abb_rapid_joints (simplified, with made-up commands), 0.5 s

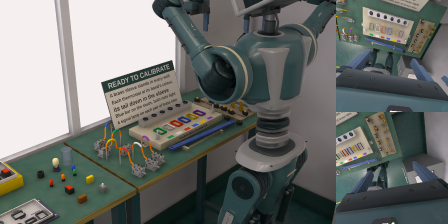R joints 5 114 17 113 -60 98 -145, 331 -387 387, 2 1 -100, -12 -99 -1, 110. L joints 127 -2 -95 69 -53 97 -109, 410 -74 432, 0 0 -100, 0 -100 0, 110. Torso joints 497. Base. Camera -692 1211 849, 64 -65 -42, -71 -70 0
T_ROB_R: MoveAbsJ [4.7,113.6,16.8,112.6,-59.6,98.2,-145.4], v10, fine, tool0;
T_ROB_R: g_MoveTo 110.0;
T_ROB_L: MoveAbsJ [126.7,-1.5,-95.3,68.9,-53.4,97.4,-108.8], v10, fine, tool0;
T_ROB_L: g_MoveTo 110.0;
Set_torso [496.8];
Set_base [0.0,0.0,0.0];

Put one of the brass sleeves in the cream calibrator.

T_ROB_R: MoveAbsJ [19.2,105.6,-5.8,114.6,-69.4,94.4,-143.6], v200, fine, tool0;
T_ROB_L: MoveAbsJ [126.7,-1.5,-95.4,69.1,-53.5,97.3,-108.7], v10, fine, tool0;
Set_torso [498.2];
